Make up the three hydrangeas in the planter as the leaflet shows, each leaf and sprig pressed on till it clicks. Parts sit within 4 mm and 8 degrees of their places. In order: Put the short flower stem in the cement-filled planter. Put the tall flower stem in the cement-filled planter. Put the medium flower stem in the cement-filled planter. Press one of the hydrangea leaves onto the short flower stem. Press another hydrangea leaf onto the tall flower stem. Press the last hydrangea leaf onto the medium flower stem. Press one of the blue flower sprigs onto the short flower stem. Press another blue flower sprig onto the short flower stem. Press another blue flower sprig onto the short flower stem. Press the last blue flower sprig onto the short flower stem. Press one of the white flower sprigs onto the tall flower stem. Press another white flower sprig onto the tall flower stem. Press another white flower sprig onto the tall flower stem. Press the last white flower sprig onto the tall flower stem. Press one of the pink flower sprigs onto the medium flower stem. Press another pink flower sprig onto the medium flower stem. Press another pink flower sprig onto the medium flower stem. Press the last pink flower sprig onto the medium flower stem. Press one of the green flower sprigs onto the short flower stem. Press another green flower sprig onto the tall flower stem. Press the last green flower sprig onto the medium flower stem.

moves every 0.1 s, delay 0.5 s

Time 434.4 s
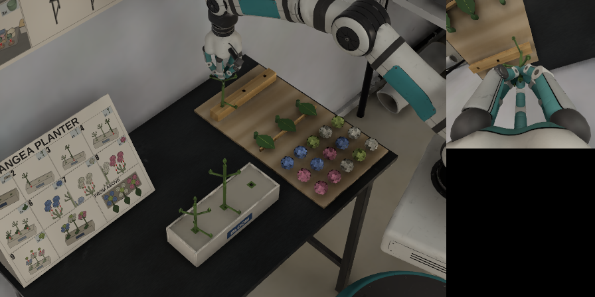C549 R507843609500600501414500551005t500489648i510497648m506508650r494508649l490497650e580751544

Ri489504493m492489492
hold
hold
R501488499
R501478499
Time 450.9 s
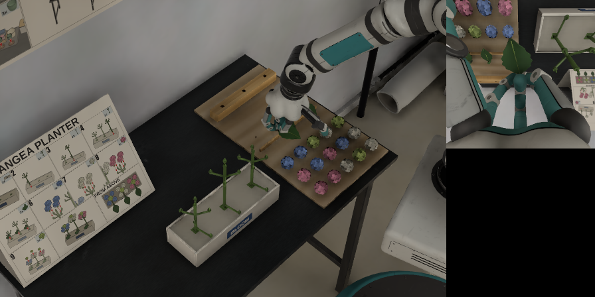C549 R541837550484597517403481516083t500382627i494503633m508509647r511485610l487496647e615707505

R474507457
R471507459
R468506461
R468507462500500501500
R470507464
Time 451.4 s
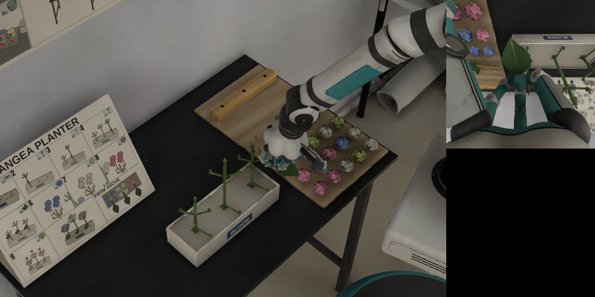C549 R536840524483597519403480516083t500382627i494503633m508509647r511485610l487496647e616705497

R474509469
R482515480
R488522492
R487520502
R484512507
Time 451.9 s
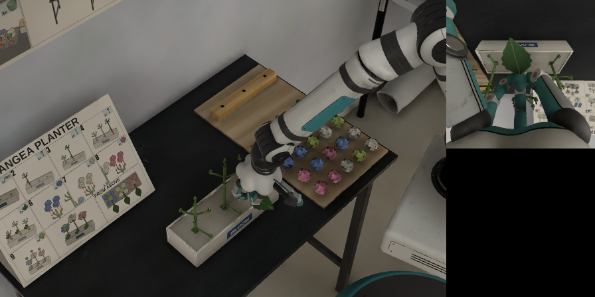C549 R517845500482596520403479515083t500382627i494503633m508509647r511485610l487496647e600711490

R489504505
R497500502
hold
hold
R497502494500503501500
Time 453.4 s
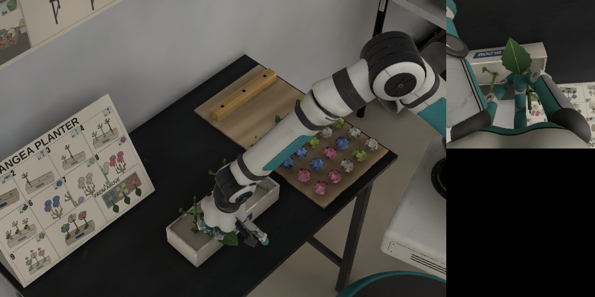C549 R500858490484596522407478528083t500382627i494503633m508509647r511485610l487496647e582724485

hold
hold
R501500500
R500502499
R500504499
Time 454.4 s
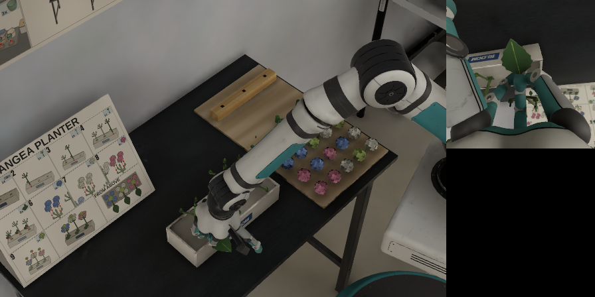C549 R498861488484596522408477531083t500382627i494503632m508509646r511484610l487496647e578727484

R501506503m499499500
R501503503m499498499
R501500503
R501497502
R501497502m499499499
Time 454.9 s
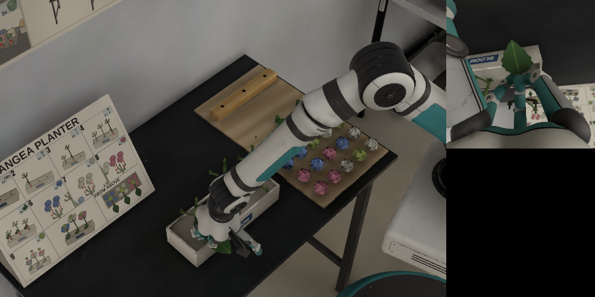C549 R498863488483596523408477531084t500382627i493504630m507511647r510484609l486496647e577728483

R501498501m498498498
hold
Rm496497497
Rm501503500l497499500
hold
hold
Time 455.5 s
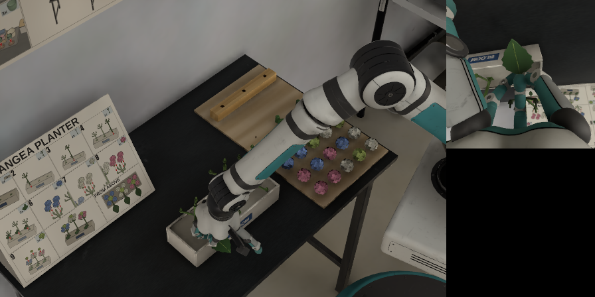C549 R498862488484596522408477531084t500382627i493503632m508511647r510484610l487496647e578728484

Rm502502500l497499500
Rm502502500l497499500
Rm502502500l497499500
Rm502502500l497499500
Rm502502500l497499500
Rm502502500l497499500
Rm502502500l497499500
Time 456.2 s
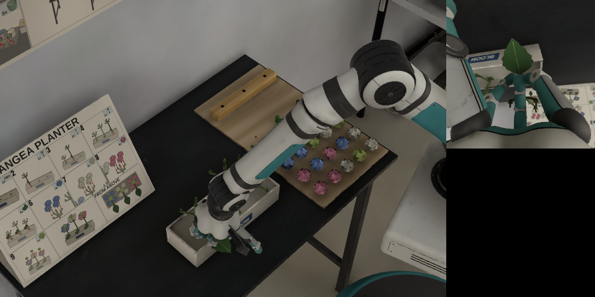C549 R498862488484596522408477531086t500382627i494503632m509513647r510484610l484495647e578727484

Rm502503500l497499500
hold
Rm501503500
R501497500m501502500
R503488499
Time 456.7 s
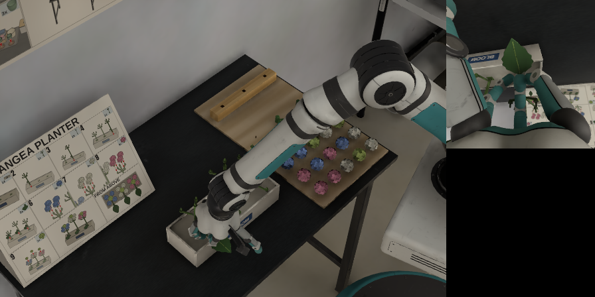C549 R498862488484596522408477531089t500382627i494503632m512516647r510484610l479493647e578727484

R505476497
R507461495
R508452494
R508447494
R509447495
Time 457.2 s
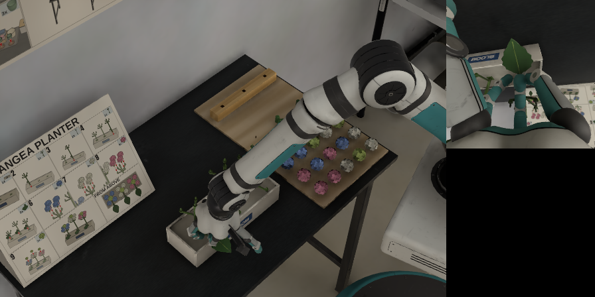C549 R498860488484596522408477531092t500382627i494503632m514520647r510484610l477493647e579726484

R514449499
R520454505
R529467517500499499500
R536482528
R538496535499498499500
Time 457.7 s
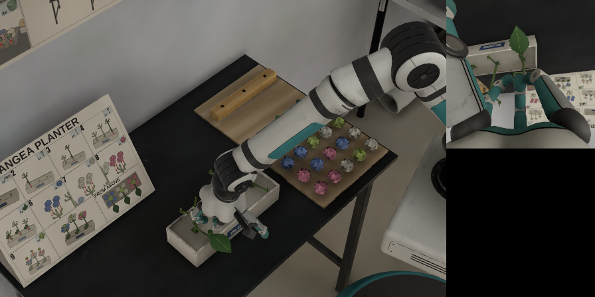C549 R501838485483596522408477531092t500382627i494503632m514520647r510484610l477493647e590717484

R536504538
R532508542500499499500
R528508545500499499500
R523508548500498499500
R519507550500497499500
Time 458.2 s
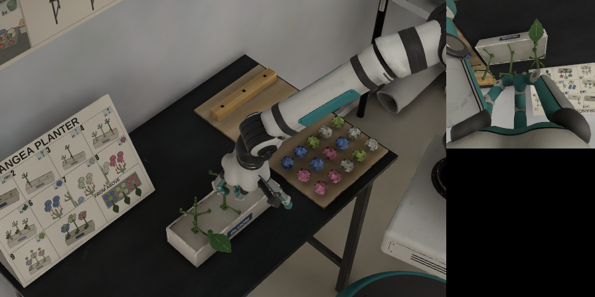C549 R517821495483596521407478529092t500382627i494503632m514520647r510484610l477493647e613706489

R514507551
R511507552500498500500
R509507553500498500500
R510507553501498499500
R510506553501498499500
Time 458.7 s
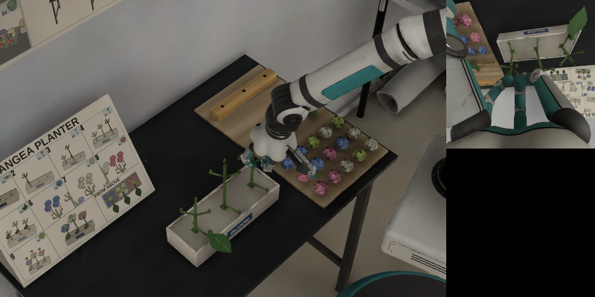C549 R530826516484597520406479527092t500382627i494503632m514520647r510484610l477493647e621704493

R510506553
R509507553500499500500
R509507552500498500500
R510506552500498500500
R510507552500498500500
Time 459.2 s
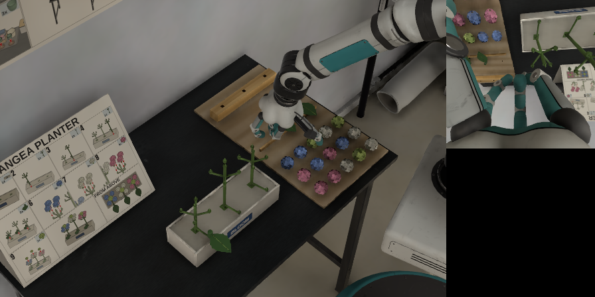C549 R536830544484597518405480523092t500382627i494503632m514520647r510484610l477493647e619705500

R510509552501498499500
R509512551501498499500
R508518545500498500500
R508524537
R506528527501499500500
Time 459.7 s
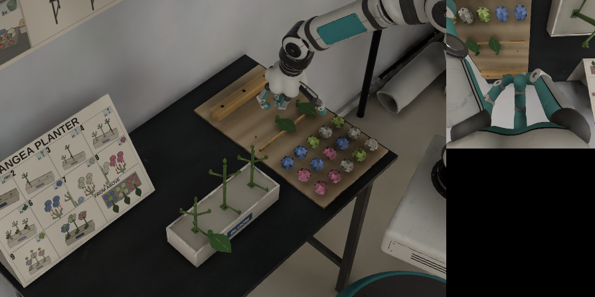C549 R541834572484597517404481520092t500382627i494503632m514520647r510484610l477493647e614708511

R504530519
R503531512
R503533507
R502534504
R501534501
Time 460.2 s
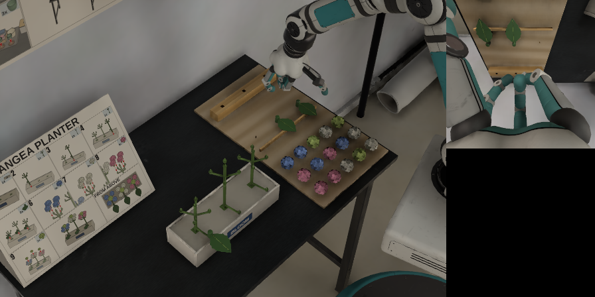C549 R546845597484598515403482516092t500382627i494503632m514520647r510484610l477493647e607718529

R500531500
R500525499
R501514499
R501504499
hold
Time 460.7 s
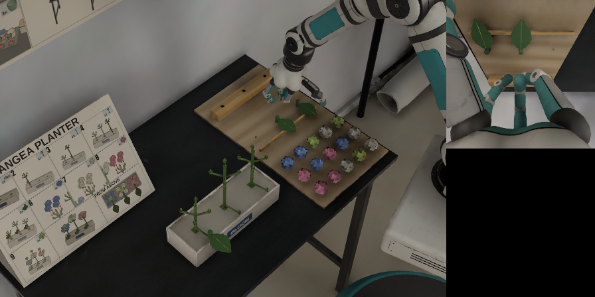C549 R547862601484597516403482516092t500382627i494503632m514520647r510484610l477493647e602725537

hold
R501510499
R501520499
R501523499
R501519500
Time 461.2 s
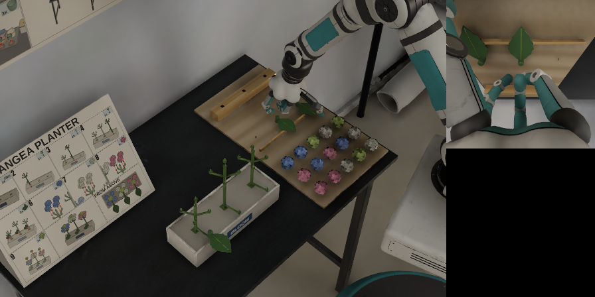C549 R546871601484597516403482516092t500382627i494503632m514520647r510484610l477493647e598731541

R501511499
R501503499500501500500
hold
hold
Rm498498500l503501500
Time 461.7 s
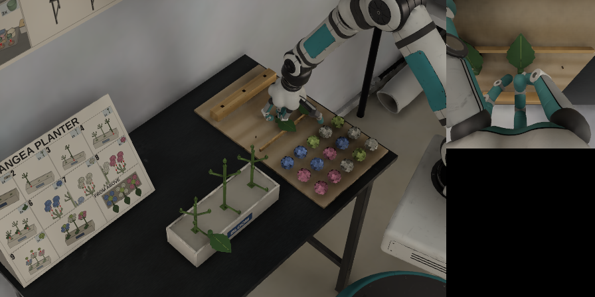C549 R546879600484597516403482516092t500382627i494503632m514520647r510484610l477493647e595735544

hold
Rm498497500
Rl503501500
Rm499497500l503501500
Rm498497500l503501500
Rl503501500
Rm498498500l503501500
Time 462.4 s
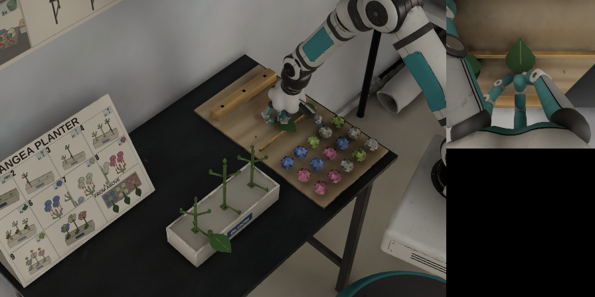C549 R547881600485597516403482517091t500382627i494503632m513519647r510484610l479493647e594736545

Rm498498500l503501500
Rm498498500l503501500
Rm498498500l503501500
Rm498497500l503501500
hold
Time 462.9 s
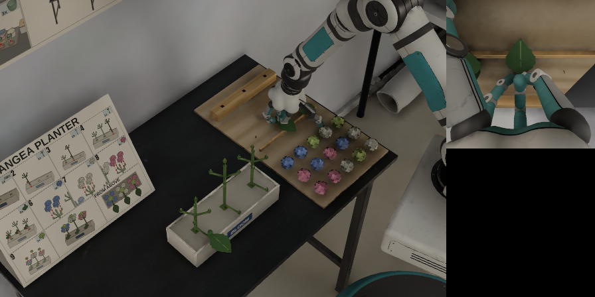C549 R547881600485597516403482517088t500382627i494503632m511515647r510484610l483495647e594736545

Rm498497499
Rm498497499l503501499
Rm498497499l504501498
Rm498497499l506502497
R501498500m498497499
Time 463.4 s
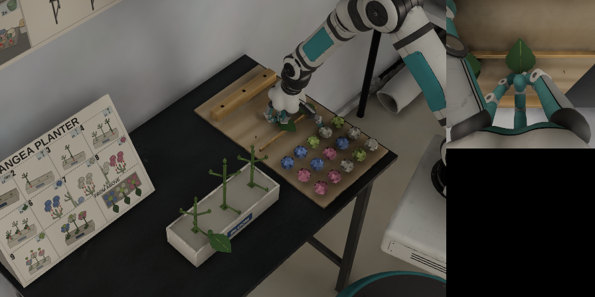C549 R547881600485597516403482517085t500382627i494503632m509512647r510484610l487496647e594736545

R501489500m498496498l506503497
R501479498m497496498l505503497
R501476489m496496497l504504497
R501479477
R502484463
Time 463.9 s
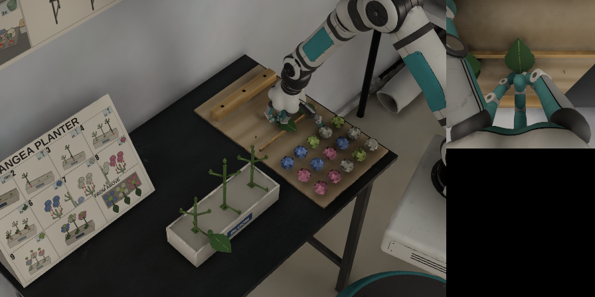C549 R547881600485597516403482517084t500382627i494503632m508511647r510484610l488495647e594736545

R502488453
R502490448501500501500
R502490447
R503490447
R503490448
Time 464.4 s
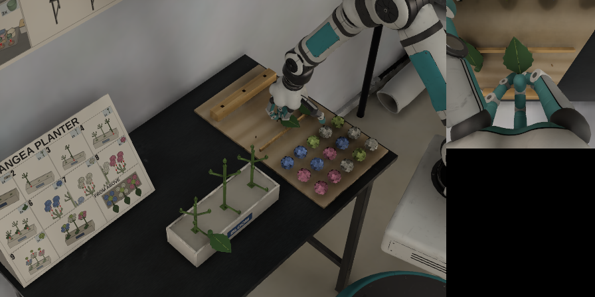C549 R547871591484597517403482517084t500382627i494503632m508509647r511484610l488496647e597727537

R503490448
R503490448500499501500
R502490448
R502490448
R500490448
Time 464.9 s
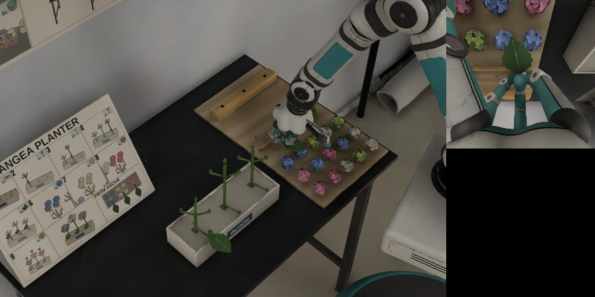C549 R547866566484597518403481516084t500382627i494503632m508509647r511484610l488496647e599719524

R495490449500500501500
R485489453
R475488458
R468488465
R465490472500500500500
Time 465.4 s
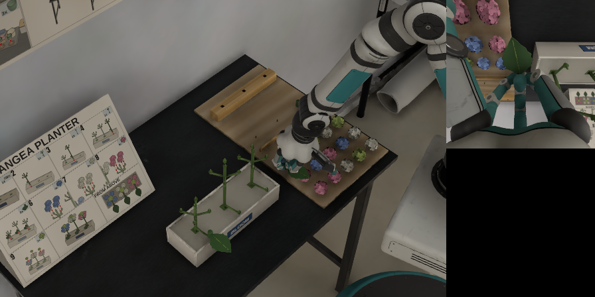C549 R547861538483597518403480515084t500382627i494503632m508509647r511484610l488496647e603712508

R467494485
R473498498
R485500503499500501500
hold
hold
